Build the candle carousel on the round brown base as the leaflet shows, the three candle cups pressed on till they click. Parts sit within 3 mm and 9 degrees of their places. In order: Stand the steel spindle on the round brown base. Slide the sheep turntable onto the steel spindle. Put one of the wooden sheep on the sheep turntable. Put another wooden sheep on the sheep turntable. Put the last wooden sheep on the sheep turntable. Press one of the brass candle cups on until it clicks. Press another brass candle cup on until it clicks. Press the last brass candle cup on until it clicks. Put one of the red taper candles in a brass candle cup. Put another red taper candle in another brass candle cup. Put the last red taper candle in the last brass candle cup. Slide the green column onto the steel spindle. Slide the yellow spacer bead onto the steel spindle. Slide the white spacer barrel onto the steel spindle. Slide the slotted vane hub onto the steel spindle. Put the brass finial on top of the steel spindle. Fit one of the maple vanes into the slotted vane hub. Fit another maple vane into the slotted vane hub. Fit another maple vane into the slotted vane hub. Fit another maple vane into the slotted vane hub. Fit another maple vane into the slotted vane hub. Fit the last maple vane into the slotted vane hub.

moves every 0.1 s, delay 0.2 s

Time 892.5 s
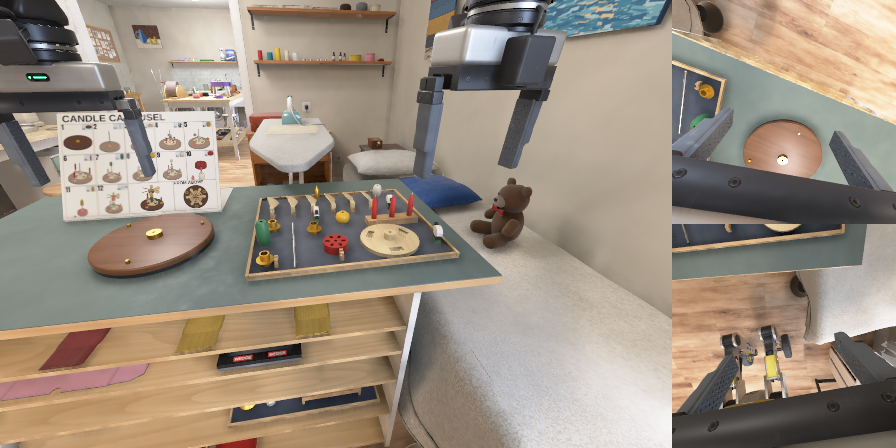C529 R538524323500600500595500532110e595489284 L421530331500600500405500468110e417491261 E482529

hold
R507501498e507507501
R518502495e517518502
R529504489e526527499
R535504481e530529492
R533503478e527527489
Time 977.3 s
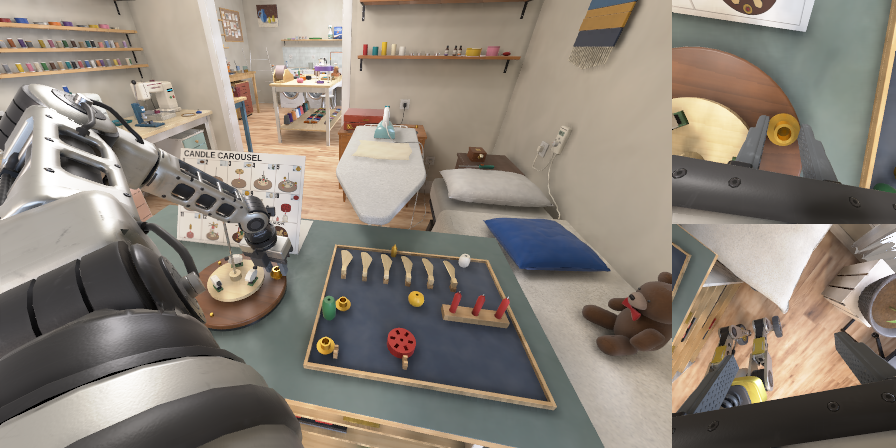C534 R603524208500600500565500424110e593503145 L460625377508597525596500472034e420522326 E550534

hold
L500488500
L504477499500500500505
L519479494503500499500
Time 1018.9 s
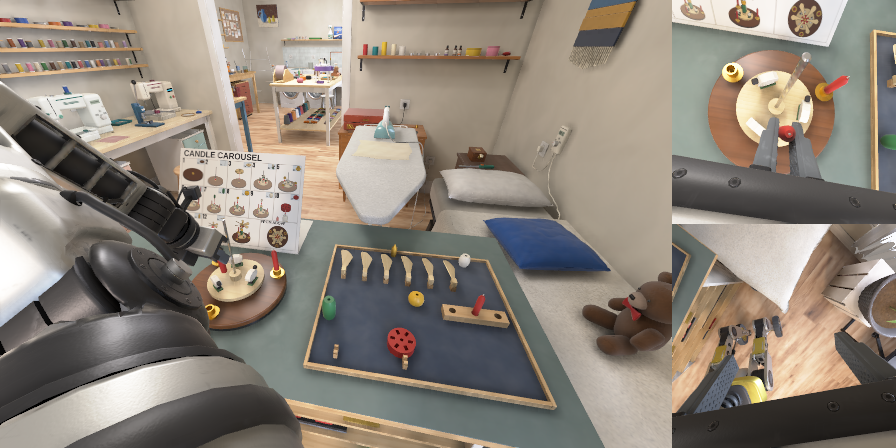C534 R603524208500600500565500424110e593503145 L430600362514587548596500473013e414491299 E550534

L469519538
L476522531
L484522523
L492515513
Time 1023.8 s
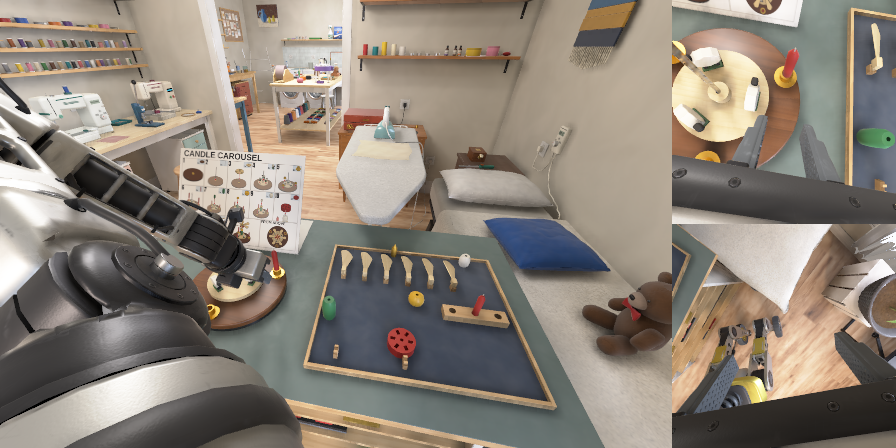C534 R603524208500600500565500424110e593503145 L459609355513587548596500473038e410506308 E550534

L553500507503500499500
L553499507503500499500
L554499507503500499500
L554499506503500499500
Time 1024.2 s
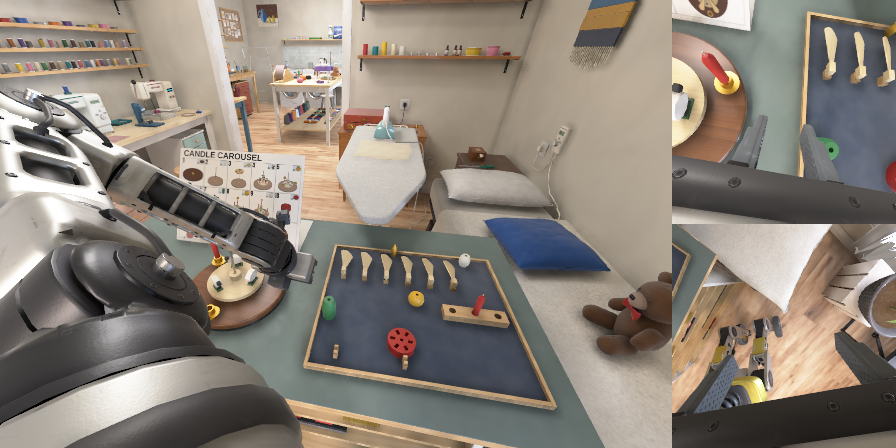C534 R603524208500600500565500424110e593503145 L482610357514585551596500473038e415523322 E550534

L554499504503500499500
L554499503503500499500
L554499502503500499500e545540514
L554498500504500499500e549533511
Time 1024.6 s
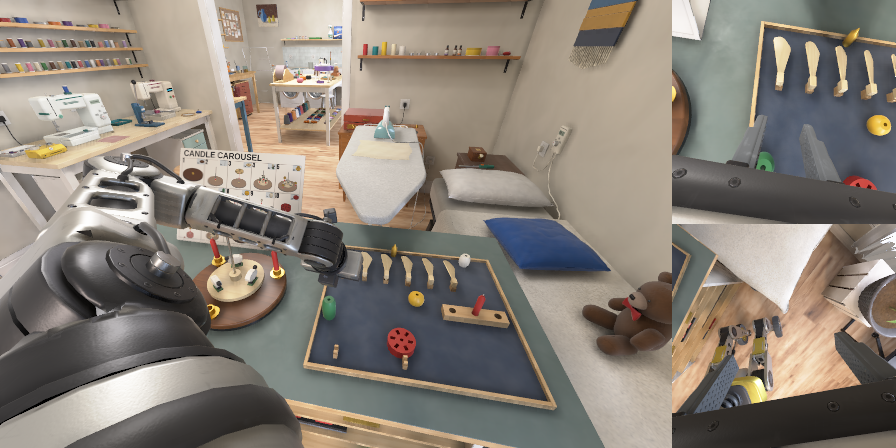C534 R603524208500600500565500424110e593503145 L508610359515582555596500473038e432551334 E550534

L555498498504501499500
L554499497504501499500
L554499496504500498500
L553499493503500498500
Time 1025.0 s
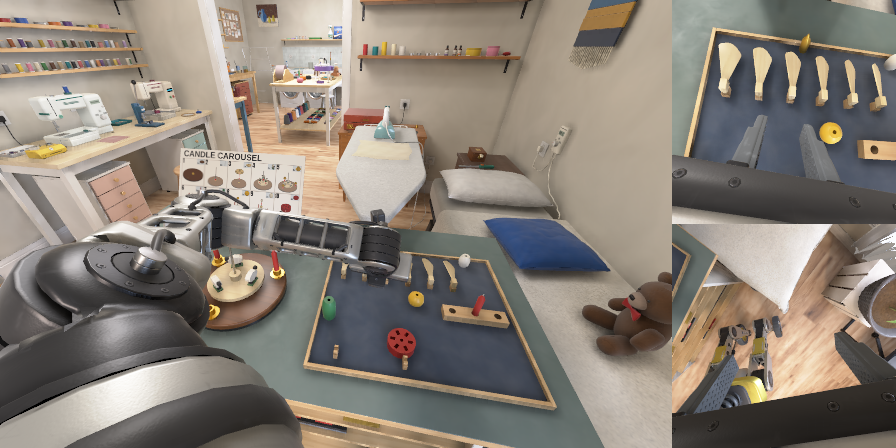C534 R603525208500600500565500424110e593503145 L532609360517579559596500472038e454564338 E550534

L553498491503500499500
L553498489504500499500
L552499487504500498500
L551499485504500498500
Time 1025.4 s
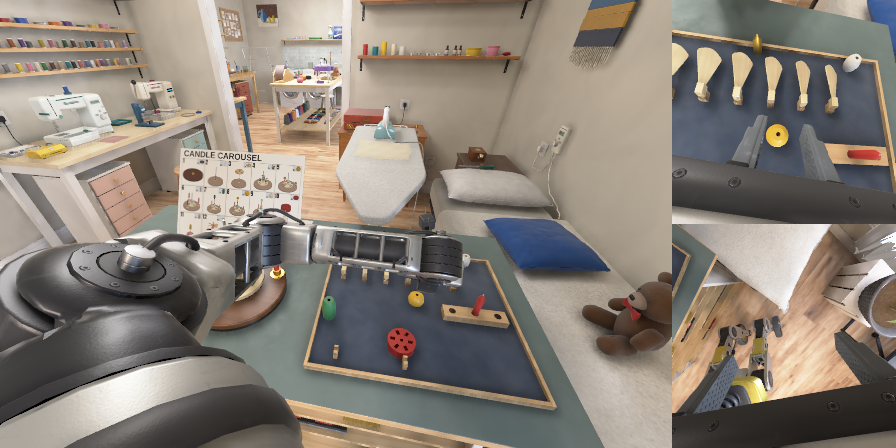C534 R603525208500600500565500424110e593503145 L555609357517576563596500473038e477570335 E550534

L548500484504500499500
L539503486503501499500
L527507490502501499500
L513505495
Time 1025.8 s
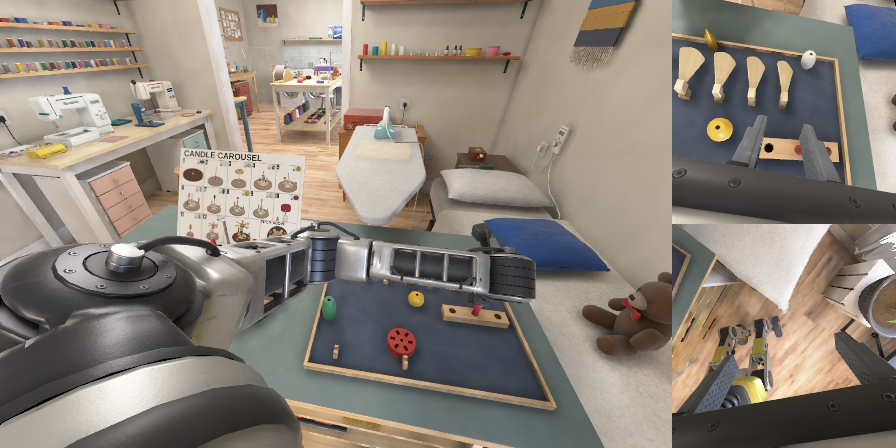C534 R603525208500600500565500424110e593503145 L576609351518572567596501473038e497571328 E550534

hold
hold
L499511500500500499488
L500521500
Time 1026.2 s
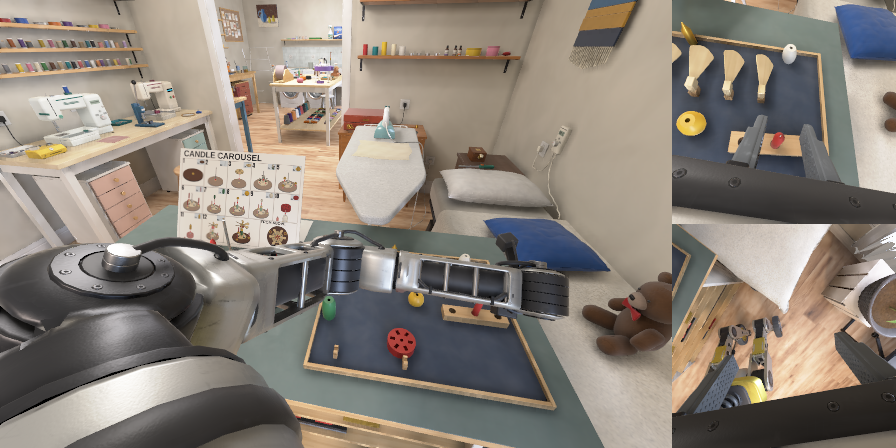C534 R603525208500600500565500424110e593503145 L581610349519571568596500472038e500572326 E550534

L500525500
L500524501
L499522500
L500516500
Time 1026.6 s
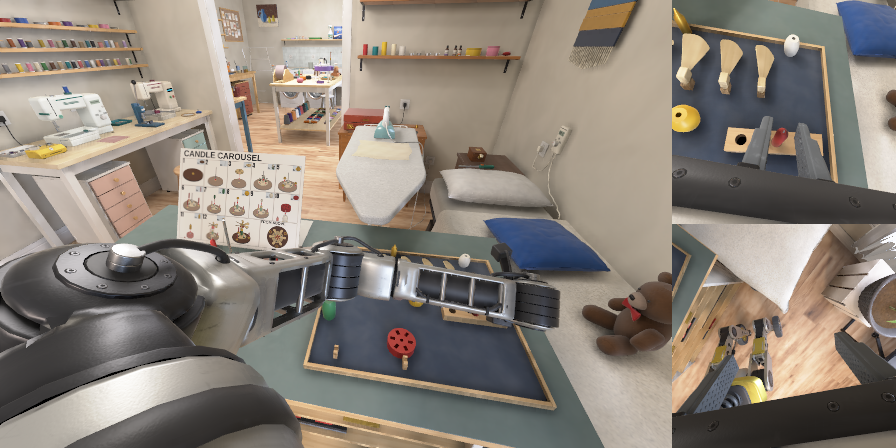C534 R603525208500600500565500424110e593503145 L581619349520571568596500473026e499575324 E550534

L500509500
hold
hold
L500500500500500500474
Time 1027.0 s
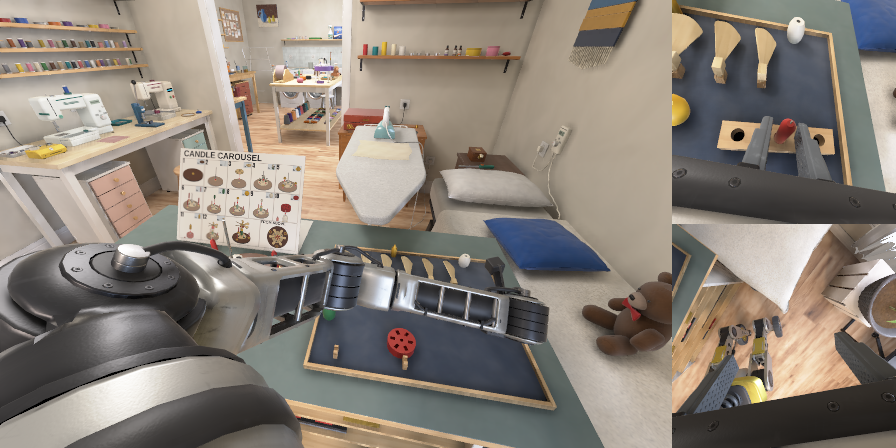C534 R603525208500600500565500424110e593503145 L581625349520571568596500473026e499577323 E550534

hold
hold
hold
hold
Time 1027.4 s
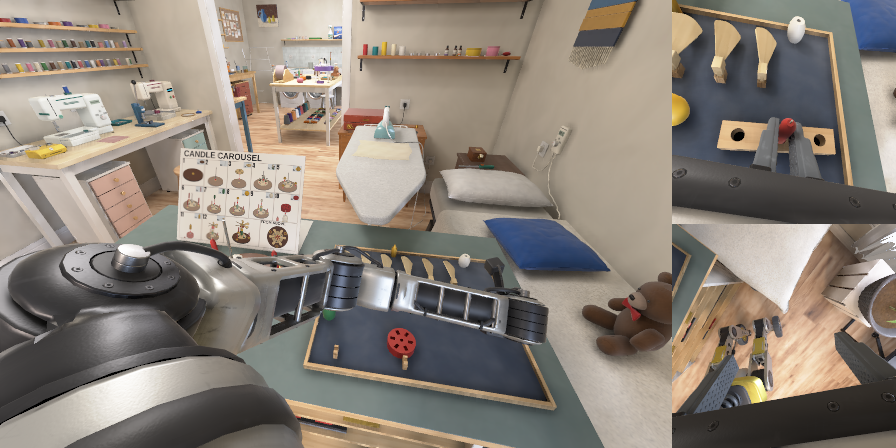C534 R603525208500600500565500424110e593503145 L581625349520571568596500473012e499577323 E550534

hold
L500490500
L499481501
L490479509
L480483518
L470488527
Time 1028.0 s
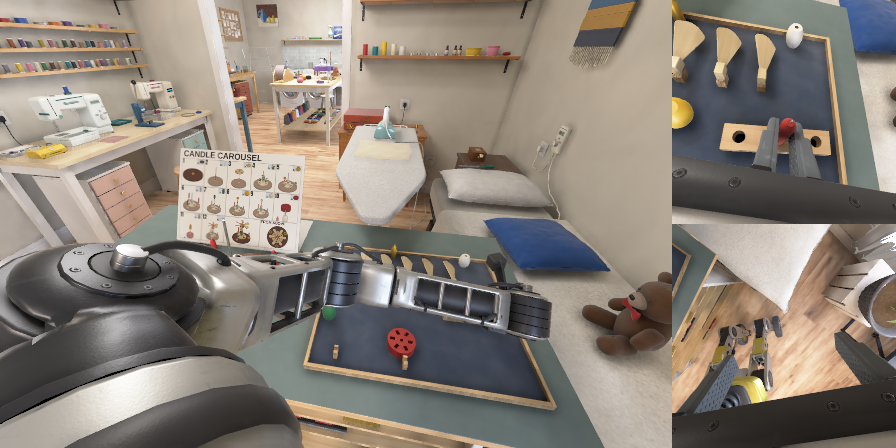C534 R603525208500600500565500424110e593503145 L581619349520571568596499472012e498575325 E550534

L463494532
L457497530
L453497526
L451497520
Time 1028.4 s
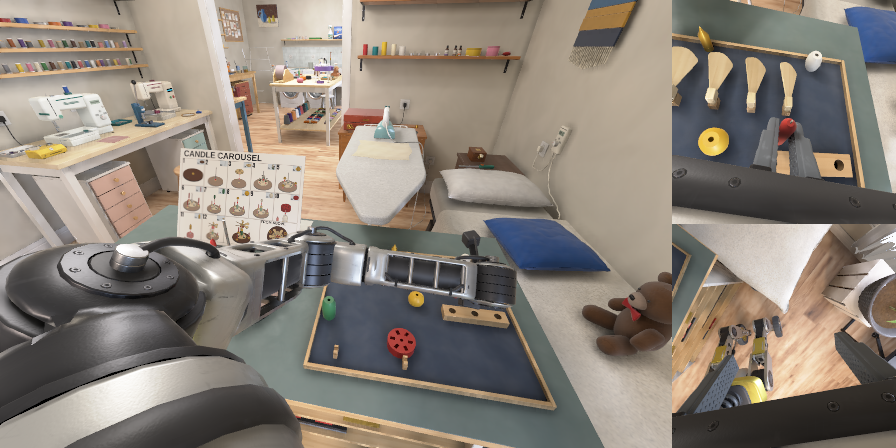C534 R603525208500600500565500424110e593503145 L567615361520571568596499472012e481572333 E550534

L449498514
L449498509
L448498506
L447498502
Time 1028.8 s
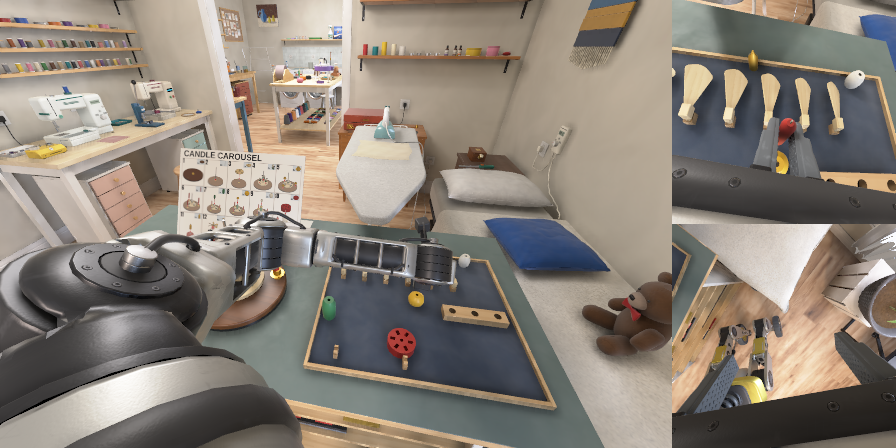C534 R603525208500600500565500424110e593503145 L545614368520571568596499472012e460567337 E550534

L447498499
L447498495
L448498493
L448499491
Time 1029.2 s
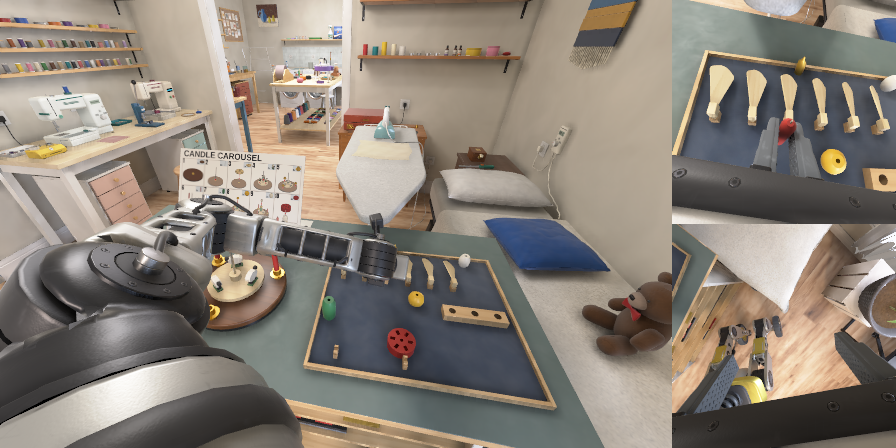C534 R603525208500600500565500424110e593503145 L525613369520571568596499472012e443560336 E550534

L448499490
L448499489
L449499488
L449499486
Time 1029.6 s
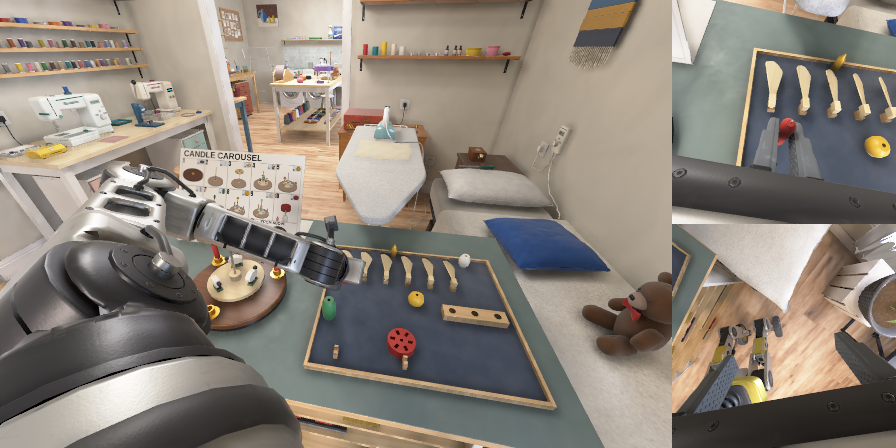C534 R603525208500600500565500424110e593503145 L500612364520570568596499472012e422540329 E550534

L449499484e480457478
L450499483e484461477
L451498482
L450499481
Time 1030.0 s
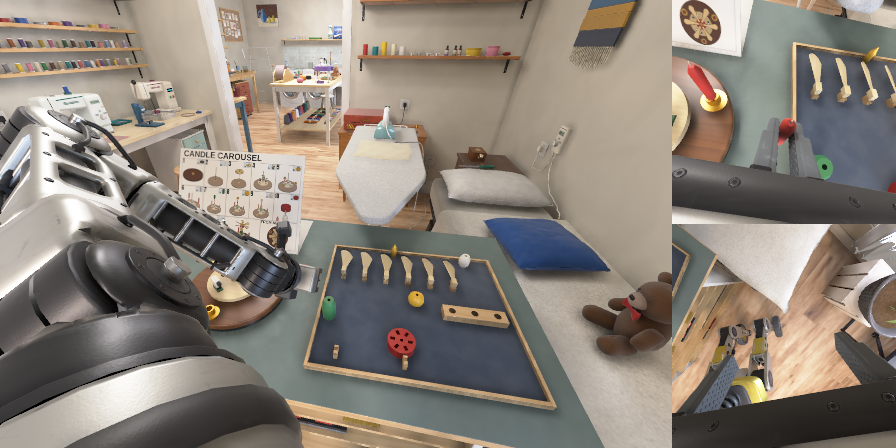C534 R603525208500600500565500424110e593503145 L480612358520571568596500472012e415525323 E550534

L450499481500500501500
L451499481
L453499482
L459499485
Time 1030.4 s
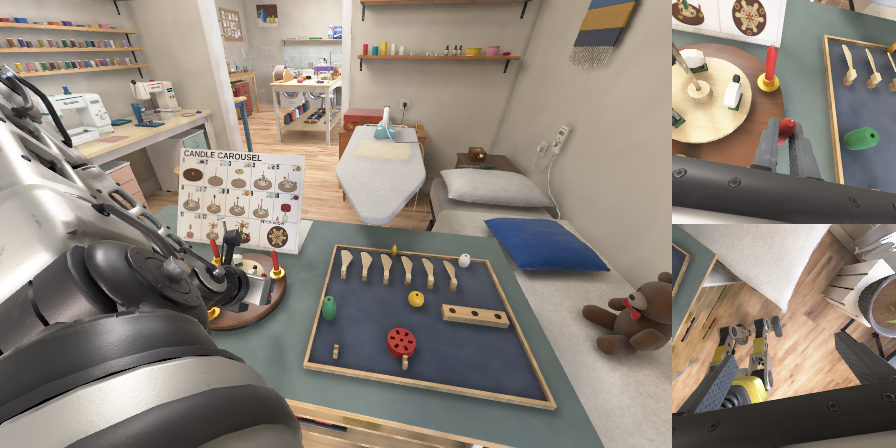C534 R603524208500600500565500424110e593503145 L456611349519571568596500472012e411507311 E550534

L468500488
L482500494
L494500498
hold
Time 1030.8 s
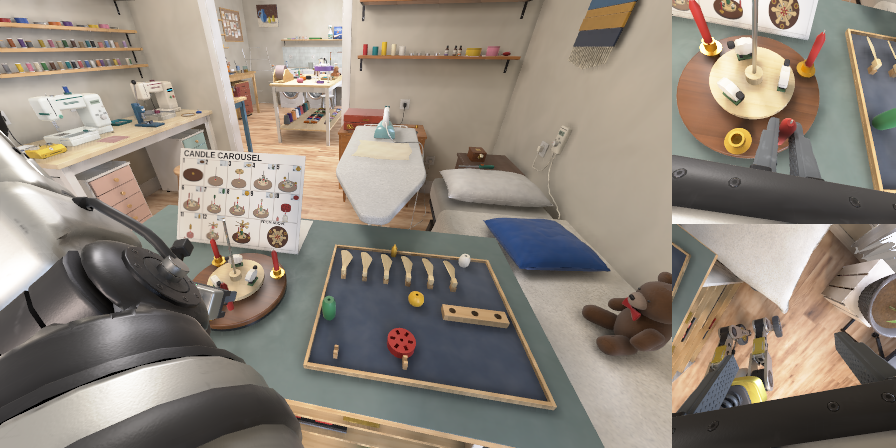C534 R603524208500600500565500424110e593503145 L441610343519571568596500472012e410503305 E550534

hold
L490501503e497499494
L479503506e495499491
L474503508e495499491
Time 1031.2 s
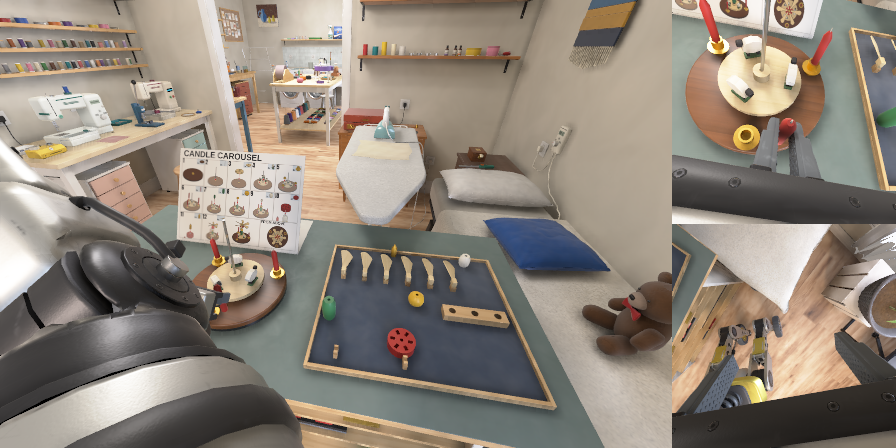C534 R603524208500600500565500424110e593503145 L438611343519571568596500472012e409502303 E550534

L477503507e497500494
L486504505e498502498
L495505502e499504502
L500506500e499505504
